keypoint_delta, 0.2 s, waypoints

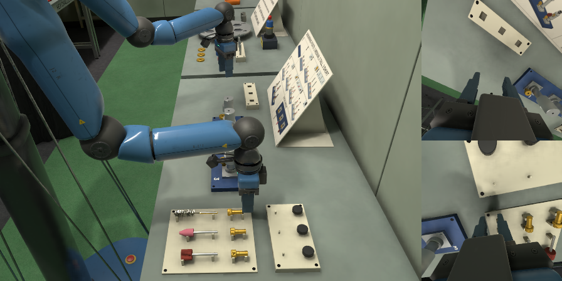R 62 667 661, 0 100 0, -2 0 -100, 26. L 30 565 1288, 0 100 0, 37 0 -93, 52. Base. Camera 707, -3 57 82, 100 5 0

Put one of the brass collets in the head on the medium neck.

R497494499 L500500500 B500500500
